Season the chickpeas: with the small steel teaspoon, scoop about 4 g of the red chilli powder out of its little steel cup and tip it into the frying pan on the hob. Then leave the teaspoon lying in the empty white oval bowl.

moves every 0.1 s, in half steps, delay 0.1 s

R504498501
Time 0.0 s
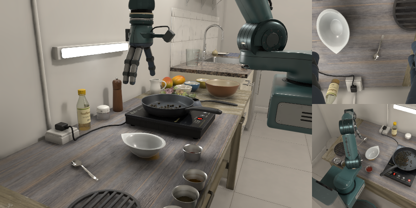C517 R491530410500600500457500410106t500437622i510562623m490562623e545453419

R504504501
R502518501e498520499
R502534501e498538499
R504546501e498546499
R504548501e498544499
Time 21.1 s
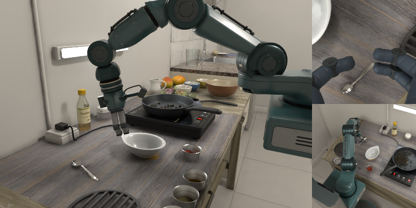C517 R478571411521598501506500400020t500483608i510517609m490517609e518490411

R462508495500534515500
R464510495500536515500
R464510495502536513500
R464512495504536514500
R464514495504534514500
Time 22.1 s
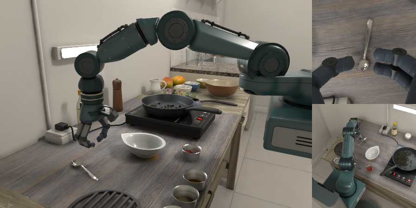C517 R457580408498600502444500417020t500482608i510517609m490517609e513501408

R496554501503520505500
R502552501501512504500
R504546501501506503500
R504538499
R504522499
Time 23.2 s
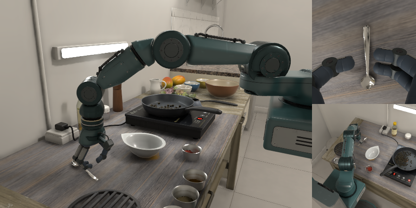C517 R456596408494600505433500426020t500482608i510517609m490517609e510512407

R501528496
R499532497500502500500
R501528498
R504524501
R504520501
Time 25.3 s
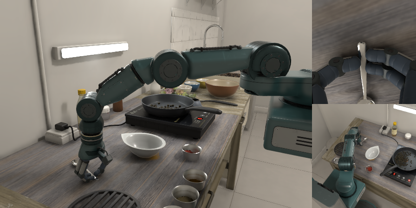C517 R455607407495600505432500427004t500489608i510508609m490507610e510524406

Rt500503498i500498499m500496498
Ri500500499
hold
Rm500497499
Ri500499500
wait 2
R504492501
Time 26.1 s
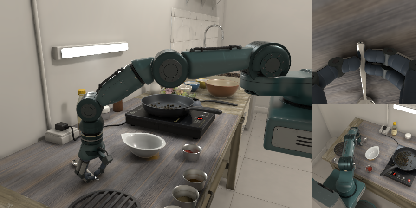C517 R455607407495600505432500427004t500489608i510507608m490507609e510524406

R504484501
R506478502
R506474502
R504466501
R504458499
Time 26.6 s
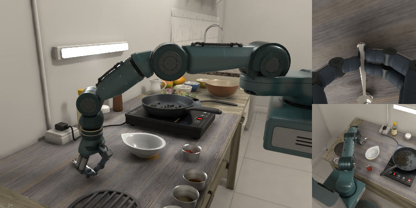C517 R455602407495600505432500427004t500489608i510508608m490506609e510520406

R504448499
R504444501
R504462501
R504484501
Rm500496498
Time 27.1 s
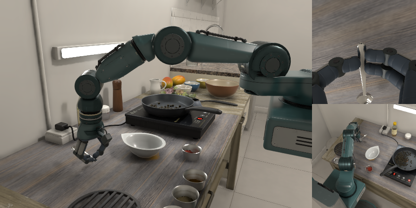C517 R455592407495600505432500427004t500489608i510508608m490506609e511510406

hold
R506496500
R526486498
R550472494498498499500
R566462491497496497500
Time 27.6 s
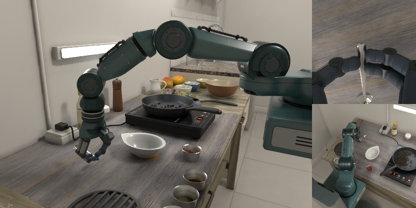C517 R458590407495600505432500427003t500489608i510507608m490506610e511507406

R573460493497496495500
R580460498495494494500
R590460501494494492500
R599466505492496491500
R604470509493496489500
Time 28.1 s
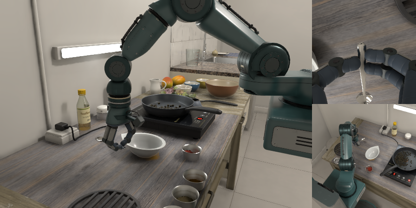C517 R479580405499600500436499423003t500489608i510507608m490506610e521485407

R603474519490494486500
R602474527488494484500t500503499m500496497e543462524
R600474535487496481500
R599474539488496479500
R598474543486496479500
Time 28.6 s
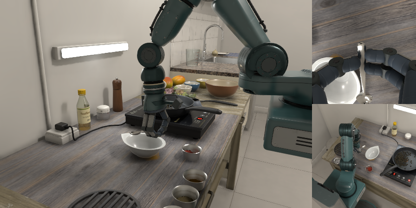C517 R505573411511599491439500421003t500489608i510507608m490506609e534472413

R598474541486494479500
R600478537487494481500
R601482531489496482500
R603488526490496484500
R598492522491496487500
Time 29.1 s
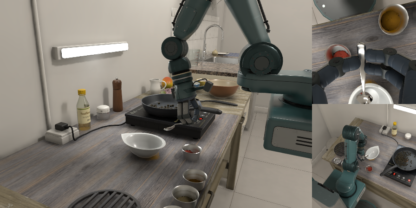C517 R531567420527594480442500418003t500489608i510507608m490506609e546466422

R576496517493496489500e518494501
R553500512495498490500e502502486
R541502504496498492500e498504485
R540502506496498492500e500504492
R532506510493498487500e485512508
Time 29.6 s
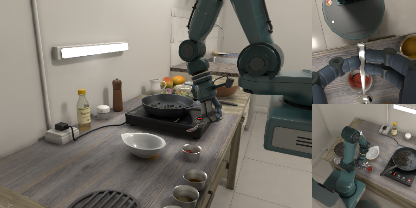C517 R548567423535590476444500417003t500489608i510507608m490506609e551465423

R514518515488500479500e456532533
R498528514484500476500e437546550
R490534512486500479500
R491528508490500484500
R497514503
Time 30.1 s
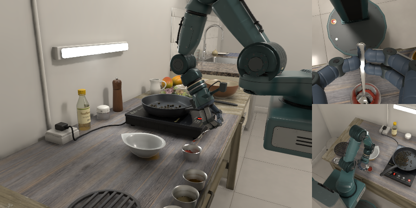C517 R550572426549581467444500417003t500489608i510507608m490506609e540473432

hold
Rt500504498i500499501m500495496
hold
R499498504498496493500
R493494508494490479500
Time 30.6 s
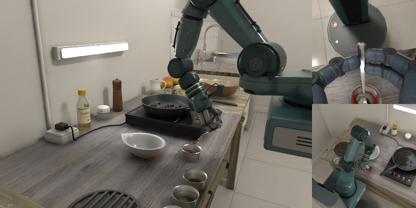C517 R549574426552578465444500417003t500489608i510507609m490506609e537476434

R488494513490488470500
R485498514487488467500
R485504514483490466500
R485512516481494467500
R485518514483498474500
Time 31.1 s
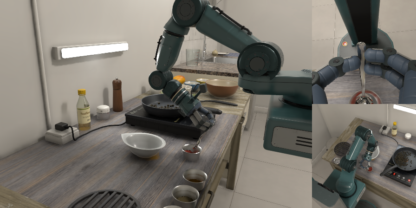C517 R546573429573559464453505412003t500489609i510507609m490506609e526488437

R491526508488500484500
R502528501497500497500
R512522495507500511500
R515518492516500524500
R518518491520500529500
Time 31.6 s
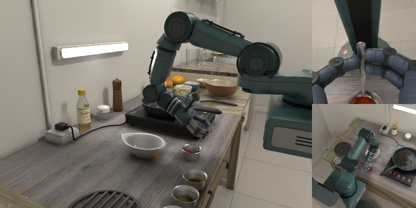C517 R545580430578550462454504411003t500489609i510507609m490506609e521500440

R520518489522500532500
R518520491521500534500
R515522492521500534500
R510522495520500531500
R504520499517500526500
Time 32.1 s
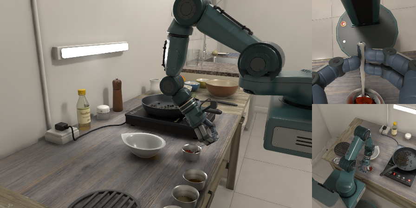C517 R548586428559577475453508412003t500489609i510507609m490506609e527488436

R501518503514500521500
R501518503514500521500
R506520500518498524500
R511520499519498527500e516494482
R510518495517500526500
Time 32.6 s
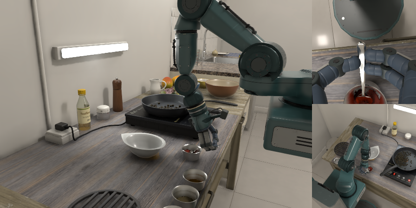C517 R549592428541590488451511413003t500489609i510507609m490506609e529484433

R511516491517500526500
R509512492515500526500
R509508492514500523500
R509506497514500521500
R510502501514500521500
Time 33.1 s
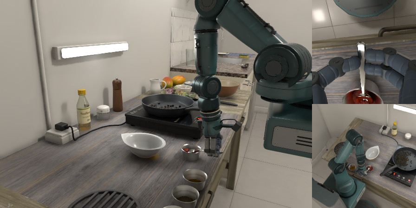C517 R550596426521598500449511415003t500489609i510507609m490506609e541483424

R510494503514500521500
R506494502510500516500
R504496501505500506500
hold
hold
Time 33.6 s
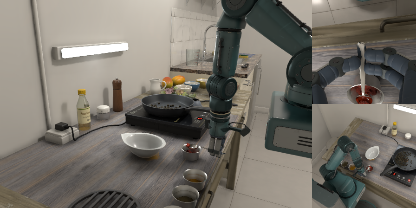C517 R551595426507599510447512416003t500489609i510507609m490506609e555483413

hold
hold
hold
R498472508497500497500
R495444515494500492500
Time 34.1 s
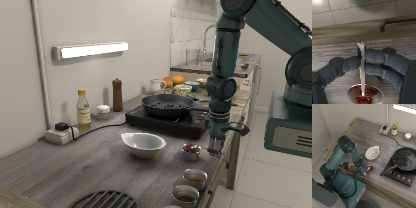C517 R551595426508599509447512416003t500489609i510507609m490506609e554483413

R493438529496500492500
R494444534497500495500e511456499
R495444536497502495500e523464486
R488438546495502496500e524472489
R481438567495502496500e522478496
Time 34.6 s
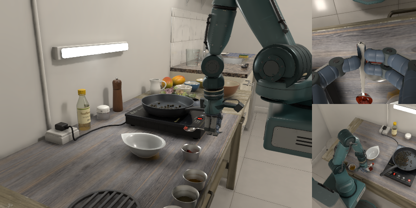C517 R549579434514599506447513416003t500489609i510507609m490506609e553470416

R476442585495502496500
R473448594494502494500
R471454600493502489500
R473462601491502487500
R473472602492500485500
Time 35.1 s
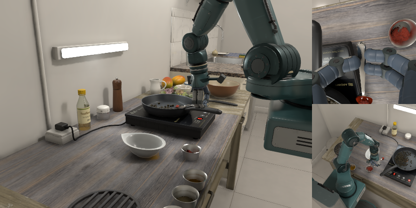C517 R542565457520598500446511416003t500489609i510507609m490506609e554468423

R473480602493498483500
R471484600494498479500
R473488594497496476500
R473488588498492472500
R475488580499490470500
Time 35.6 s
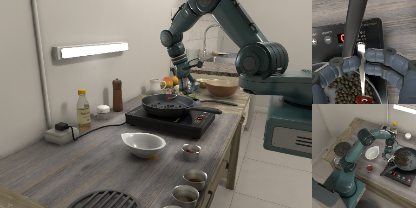C517 R534560483539592494451516414003t500489609i510507609m490506609e544478444

R479488562501486469500
R484490545504484468500
R486492531506480468500
R490494526509478471500
R491494522510476474500
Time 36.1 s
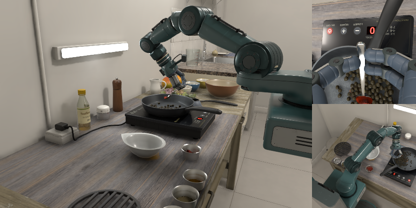C517 R529557497564576503470529409003t500489609i510507609m490506609e533494456

R492496519510474474500
R493496517508474473500
R493496515508474473500
R494494513510472476500
R495494511509470478500
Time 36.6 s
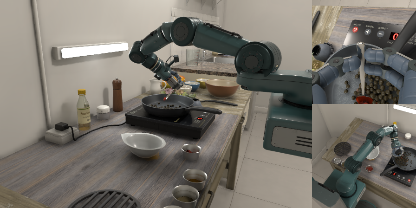C517 R527556502578557526501540409003t500489609i510507609m490506609e527502455

R495494509509470478500
R495494509509470478500
R495496509508468480500
R495496509508468481500
R496494507508468481500
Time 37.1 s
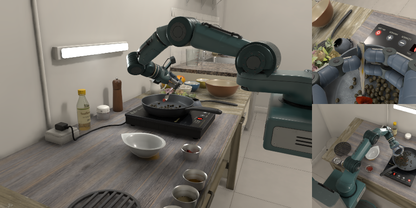C517 R525554505576539552534544417003t500489609i510507609m490506609e523502449

R496494507508468481500
R498494508507468483500
R498496508507470485500
hold
hold
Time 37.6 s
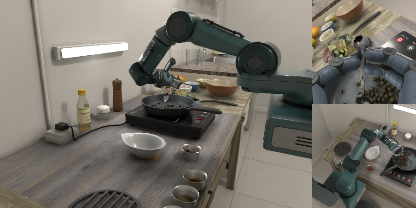C517 R523553507564523574562541433003t500489609i510507609m490506609e522499445

R507492492498512506500
R513486479495526511500
R515484473491534514500
R515486471491534516500
R515486471491532516500
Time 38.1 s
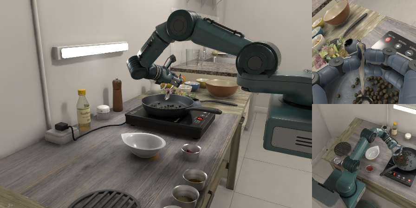C517 R525551503574532560546542422003t500489609i510507609m490506609e523498445

R516488469490532514500
R515492465490534514500
R514496460490534514500
R514496456490532514500
R515498452490532514500
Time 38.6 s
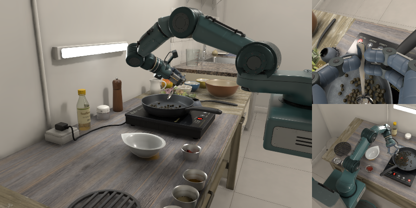C517 R528549492582546533515539409003t500489609i510507609m490506609e524496446

R517498446490532514500
R518500443490532514500e511484491
R517500438489532515500e512482487
R518500434489534515500
R524498430490534514500
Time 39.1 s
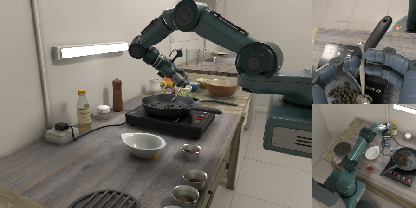C517 R531549476581559504483530406003t500489609i510507609m490506609e527491444

R533500428490532514500
R544506426490532514500
R555514423488532513500
R562522427490530512500
R565530432491526510500
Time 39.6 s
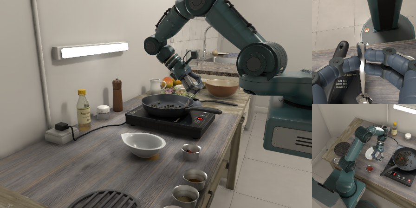C517 R542552456570567475453517413003t500489609i510507609m490506609e536481439

R558538434493522508500
R547544437494518506500
R527550446
R508554452497504501500
R497550463498500499500
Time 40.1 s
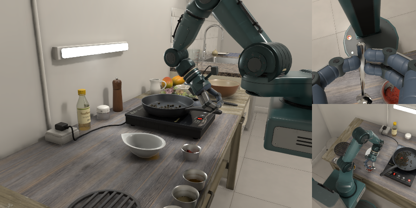C517 R553563439562569462440510421003t500489609i510507609m490506609e541477436

R493542475498500499500
R496524486
R501508496500500500500
hold
hold
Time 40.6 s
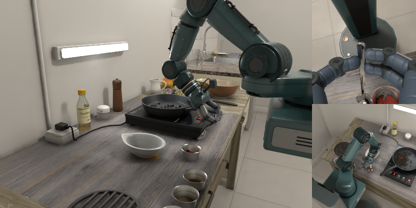C517 R551571434562568461440510421003t500489609i510507609m490506609e537482436

R501498503
hold
R494498498497494497500
R484496491490480491500
R476498489488470486500
R476504489486468483500
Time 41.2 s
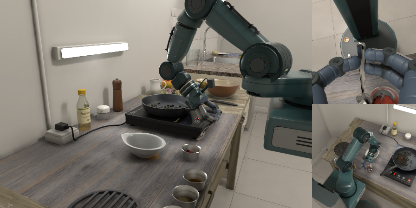C517 R550570433567565463445509417003t500489609i510507609m490506609e534484435

R481508494486468483500
R485512502489468482500
R491518503491470481500m500496497
R494526505491470481500
R497530503492476485500
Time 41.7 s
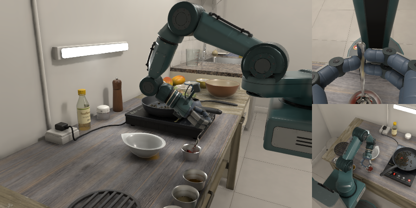C517 R544573432585548480473506404003t500489609i510507609m490506609e522496430

R497532501495486490500
R504528499499490502500
R513520500505492518500
R519516500510490530500e520460477
R522516503510490535500
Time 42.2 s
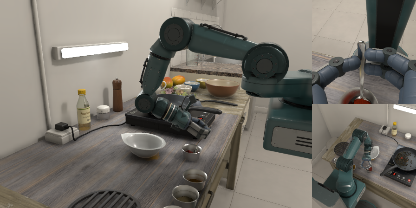C517 R544580433589545491488505401003t500489609i510507609m490506609e518503427

R519516506510486536500t500505497
R517518512508484536500
R514518515505482533500t500506496i500498499m500495497
R507516517504482528500
R505516516504484526500t500507495i500497499m500494497
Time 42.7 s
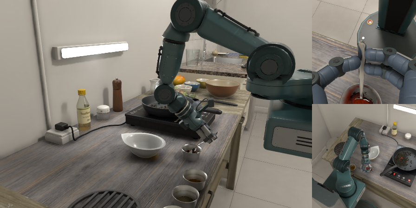C517 R548585434572569505497510401003t500489609i510507609m490506609e525491423

R507518513502488526500
R512520508503492530500t500508494i500496498m500493496
R517522505504496535500
R519522500501498536500t500509494i500495498
R515516498500500534500
